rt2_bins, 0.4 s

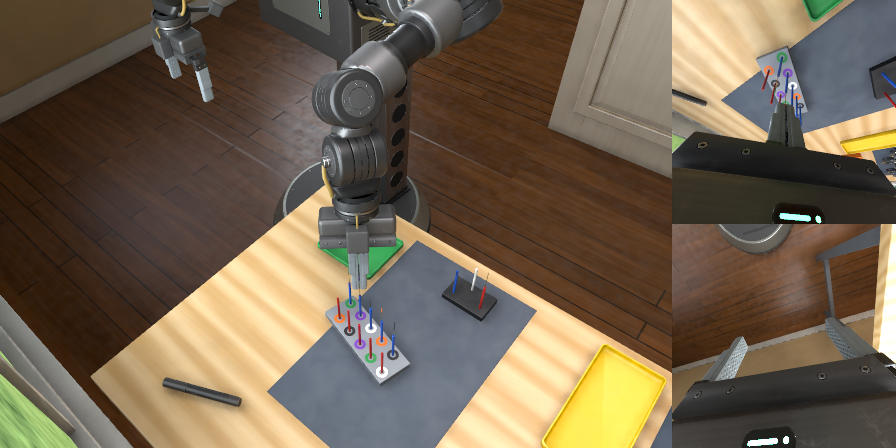R 492 84 194, 0 0 -100, 0 100 0, 110. L 557 633 116, 21 22 -95, -73 68 0, 1. Camera 901 1006 812, -42 -52 -74, -73 68 -5

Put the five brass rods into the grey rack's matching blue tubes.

0 128 128 128 128 128 128 0 128 128 118 128 128 128 243
